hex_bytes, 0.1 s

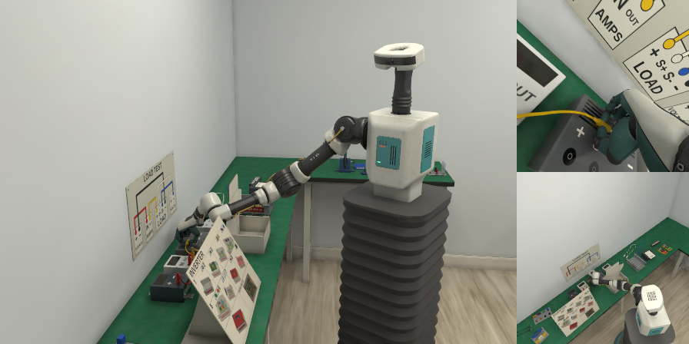R -304 861 1791, -2 98 18, -99 -4 15, 1, tips 17 34 106, 20 56 108, 7 45 62, -10 44 56, -22 42 51. Base. Camera 920, 0 30 96, 100 1 0

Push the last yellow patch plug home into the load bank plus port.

800800800800800800FFF7FD7DC8147F5824819800800800800800800800800800800800800
